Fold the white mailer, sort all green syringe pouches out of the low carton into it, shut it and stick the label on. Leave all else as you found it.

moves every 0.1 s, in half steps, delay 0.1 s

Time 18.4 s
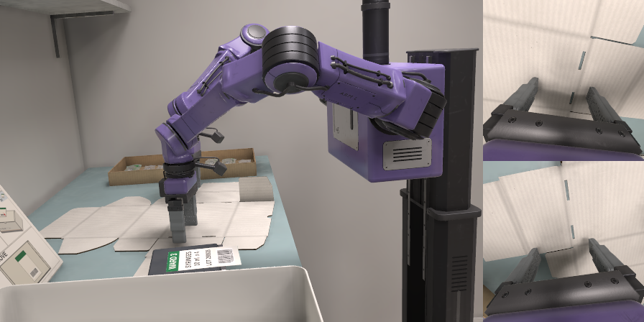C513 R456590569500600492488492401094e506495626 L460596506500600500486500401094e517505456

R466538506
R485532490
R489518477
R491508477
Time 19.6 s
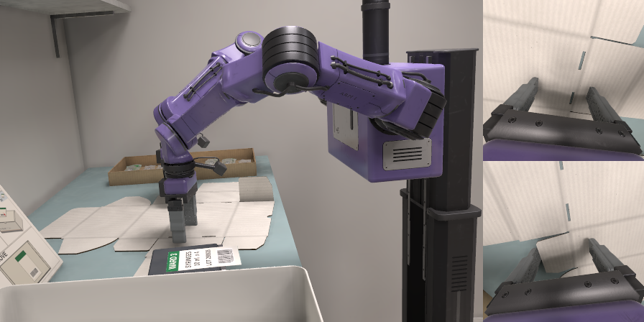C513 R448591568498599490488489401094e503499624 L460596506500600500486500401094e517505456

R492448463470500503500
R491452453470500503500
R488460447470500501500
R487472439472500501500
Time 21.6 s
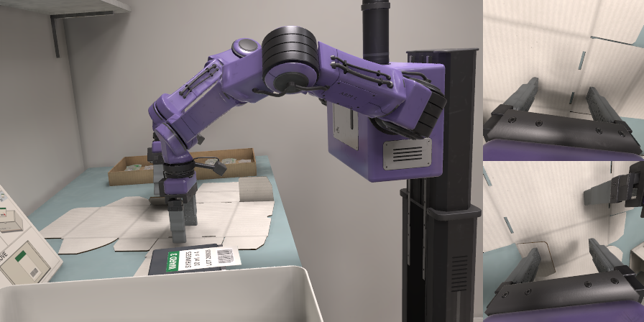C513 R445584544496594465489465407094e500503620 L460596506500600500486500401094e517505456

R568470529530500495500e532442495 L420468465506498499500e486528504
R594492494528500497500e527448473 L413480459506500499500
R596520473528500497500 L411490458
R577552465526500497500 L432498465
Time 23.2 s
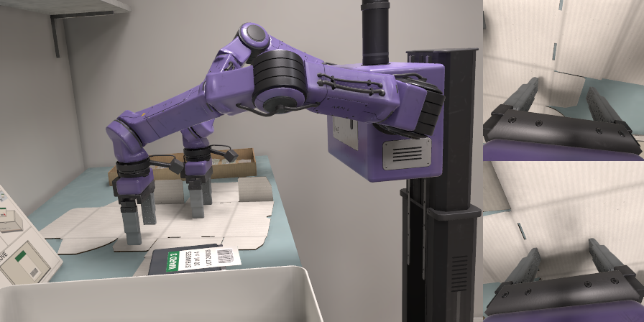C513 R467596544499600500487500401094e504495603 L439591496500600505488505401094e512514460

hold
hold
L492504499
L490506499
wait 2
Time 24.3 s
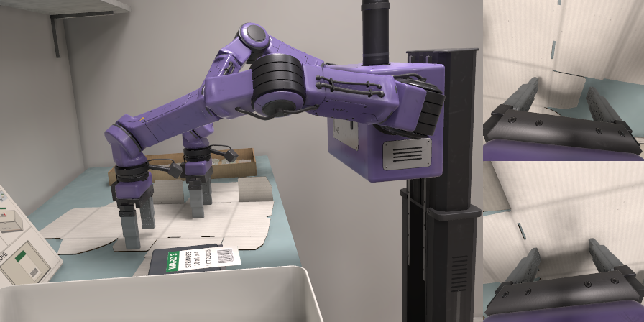C513 R467596544500600500487500401094e504495603 L438594495500600505488505401094e511516461

L498508518
L499504512
L497496506
R500526500 L497486506
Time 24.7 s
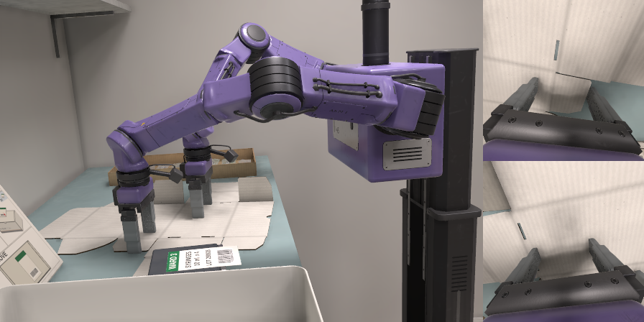C513 R467596544500600500487500401094e504495603 L438596497500600504488504401094e510516463

L497474508508500497500
L497466512514500496500
L498458516522500498500
L498452522528500497500
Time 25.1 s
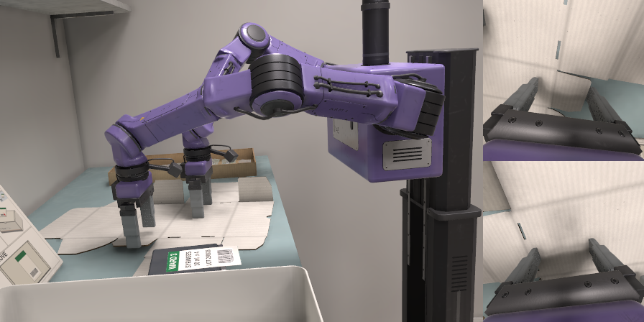C513 R467596544500600500487500401094e504495603 L438592498501600507488507401094e511515462

L500450532530500497500e509500475
L500450540530500495500
L501456548530500495500
L502464556532502495500
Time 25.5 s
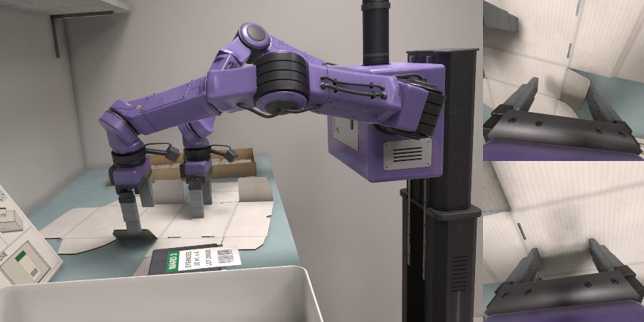C513 R467596544499600500487500401094e504495603 L438583502502597522488522403094e513514458

L503476562530502497500
L503490564528500497500
L503506566522500496500
L503524562518500496500
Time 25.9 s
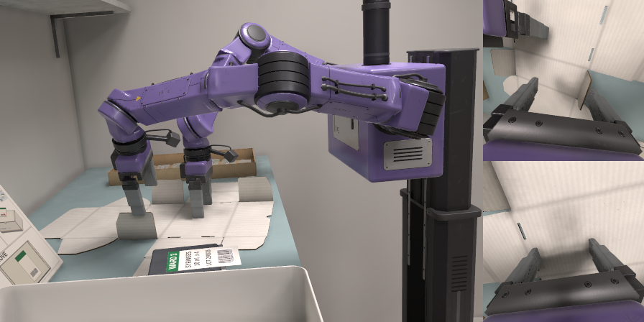C513 R467596544499600500487500401094e503495603 L440575511504593537488538408094e513514458

L502542552514500496500
L500554540512500499500
L500552532506500499500e492530505
L499552524500500500500
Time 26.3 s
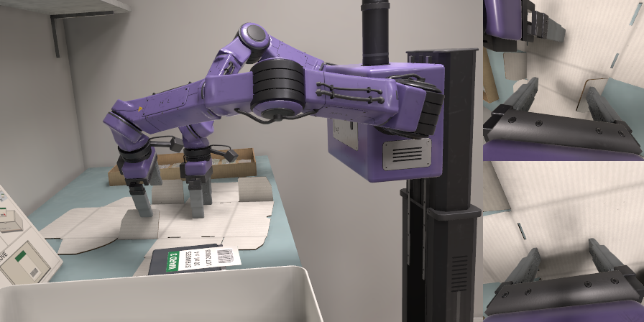C513 R467596544500600500487500401094e504495603 L441580521506589545489545412094e511517460

L498548514494500501500
L495538509492500501500
hold
L496508498496500500500
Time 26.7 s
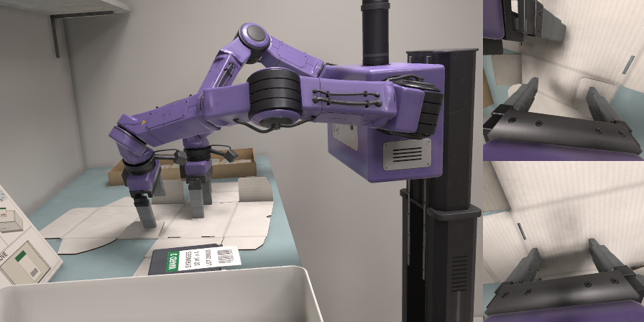C513 R467596544500600500487500401094e504495603 L441588524505590543489543411094e510520462

L495486490490500501500
L494466479480500502500
L489454451470500503500
L492458424466500504500
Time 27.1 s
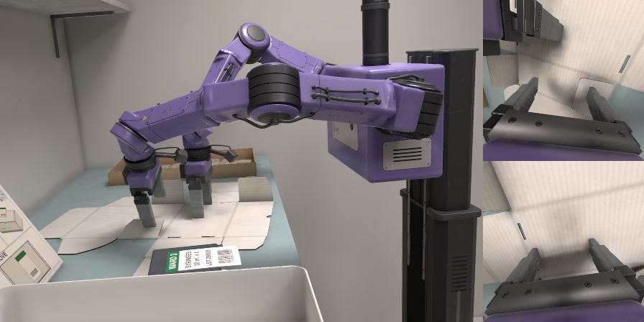C513 R467596544500600500487500401094e504495603 L441586523505593537488537408094e510517463

L527482415472500503500e529454457
L570508420478500502500e546454423
L603526428484500502500
L611530431486500500500
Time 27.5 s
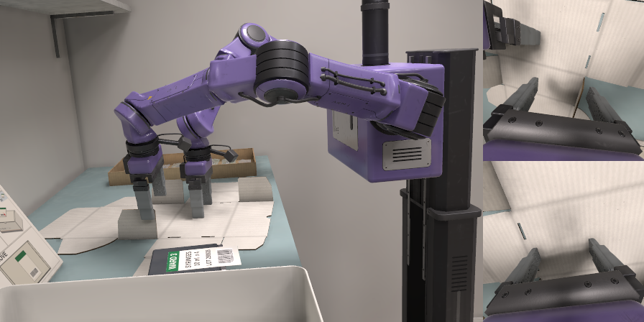C513 R467596544500600500487500401094e504495603 L446581510502598520488520403094e515509458

L612530435488500499500
L612532437488500499500e568478426
L614532439488500499500
L612534443488500499500
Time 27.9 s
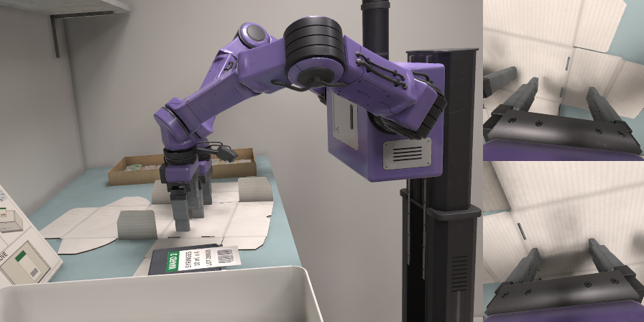C513 R467596544500600500487500401094e504495603 L466586498500599511488511401094e527502443

L600532455
L579532471494500497500e544502463
L547536485
L520538496
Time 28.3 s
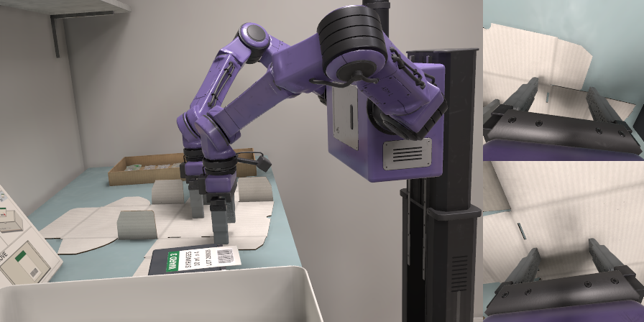C513 R467596544499600500487500401094e504495603 L485591489499600506488506401094e538500433

L503530512
L498516522
L498506522
L498504514
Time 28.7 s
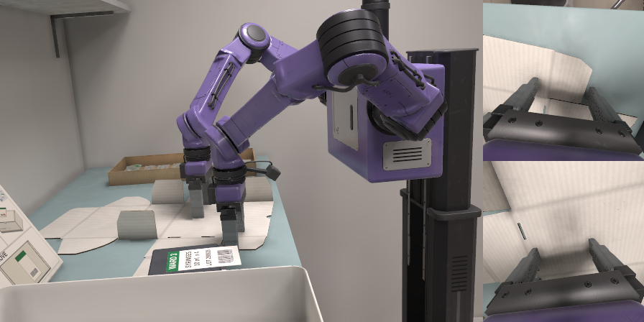C513 R467596544499600500487500401094e504495603 L488596490501600504488504401094e537501433

L497496506
L497486506504500500500
L497474508510500499500
L497464510516500498500
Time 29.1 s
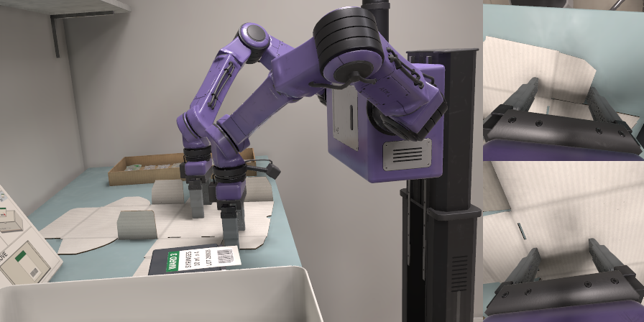C513 R467596544500600500487500401094e504495603 L489595491501600504488504401094e537500434

L498456516522500498500e531514468
L498450522526500497500
L500448532530500497500
L498450540532500497500
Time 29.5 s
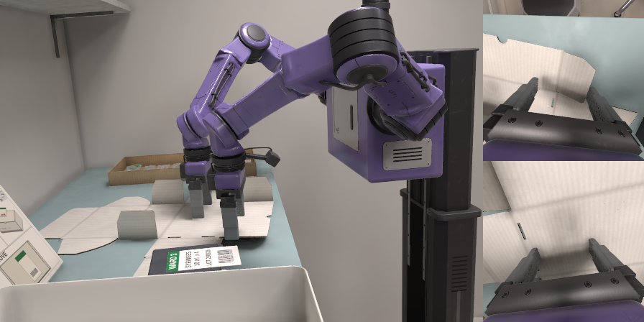C513 R467596544500600500487500401094e504495603 L489588492502599514488514402094e542501430

L499454548532500495500
L500462556532500495500
L503474562530500497500
L503488566528500497500
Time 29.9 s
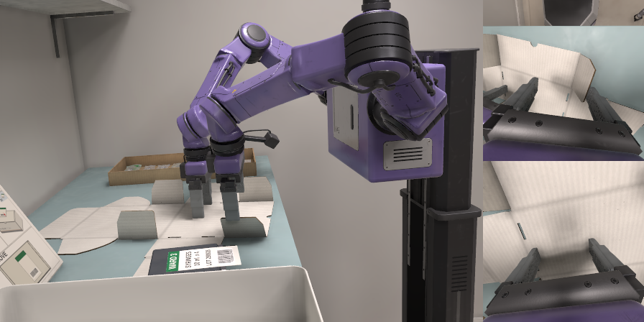C513 R467596544499600500487500401094e504495603 L490578499504595530489530405094e545502427

L503506566524502497500e480520502
L503522564520502496500
L500540552516500498500
L498552540512500499500
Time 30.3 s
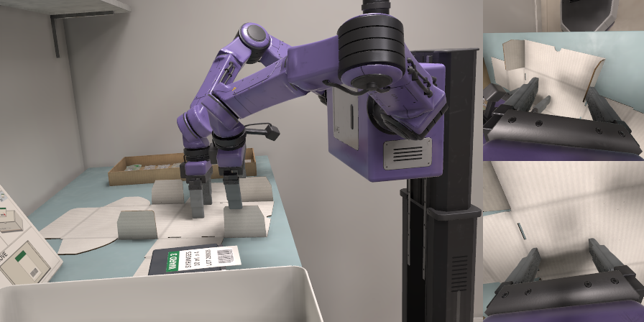C513 R467596544499600500487500401094e503495602 L491576511505591542489542410094e542503428

L497552530
L499552524500500500500
L498546516494500501500
L497536508492500501500
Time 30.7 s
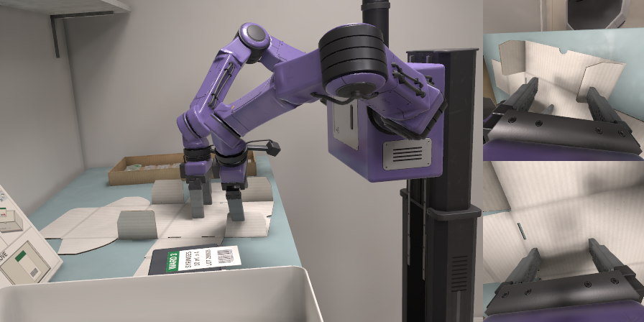C513 R467596544500600500487500401094e504495603 L492585517506589545489546412094e537506431

L496522502494500501500
L496508498496500500500
L495486490490500501500e505486506
L494466479482500502500e511468511
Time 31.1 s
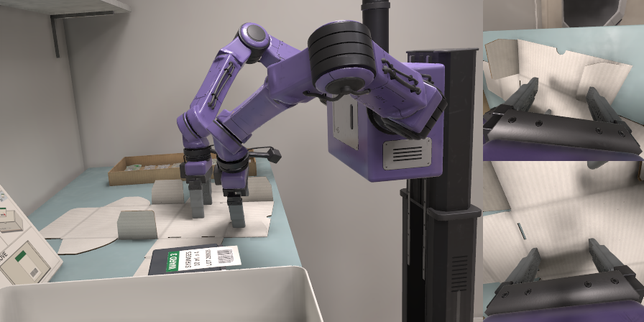C513 R467596544499600500487500401094e504495603 L492589518505591541488542410093e534504434

L488452449472500503500e523456508
L490458425466500504460e532454502
L503490415463498510460e540464494
L523526419464498518476
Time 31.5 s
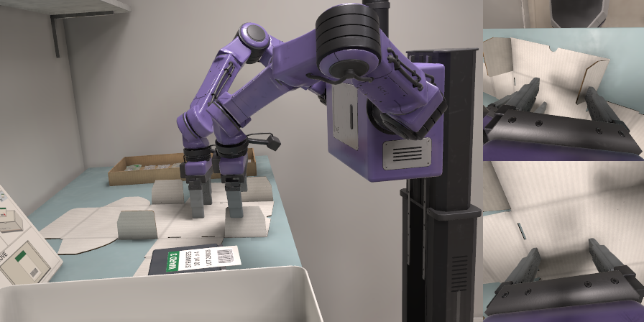C513 R467596544500600500487500401094e504495603 L491582511503596528488528405074e537498435

L536548426464498524500
L537550434468498524500
L525536455478498517500
hold
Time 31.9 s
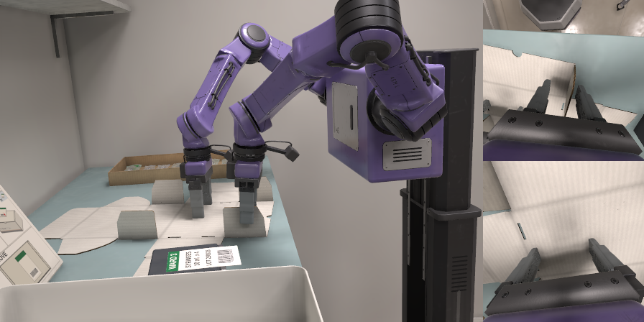C513 R467596544500600500487500401094e504495603 L497588497490599507487505401050e544493433

hold
hold
hold
L494514501500500500474
